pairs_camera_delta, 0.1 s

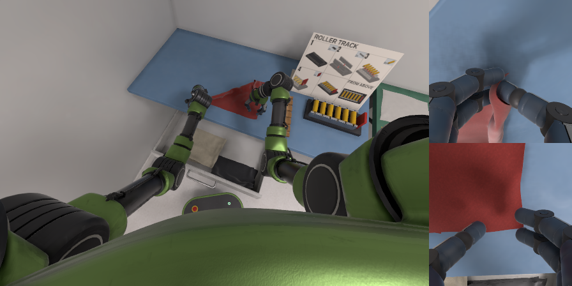R 220 -180 889, 3 41 91, 95 28 -15, 30, tips 0 -24 146, 12 23 147, -12 23 147. L -65 -244 934, 9 5 99, -38 -92 8, 0, tips 0 1 140, 12 -5 143, -12 -6 144. Base. Head -9 66. Camera 1584, 0 -41 -91

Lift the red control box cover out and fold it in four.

R: position x=-3 y=+9 z=+12 grip=+2 thumb thumb_x=+0 thumb_y=+0 thumb_z=+0 index index_x=+0 index_y=+1 index_z=+0 middle middle_x=+0 middle_y=+0 middle_z=+0 | L: position x=+0 y=+0 z=+0 grip=+1 thumb thumb_x=+0 thumb_y=-17 thumb_z=-11 index index_x=+0 index_y=+15 index_z=-8 middle middle_x=+0 middle_y=+18 middle_z=-9 | base forward=+0 left=+0 turn_left=+0.0
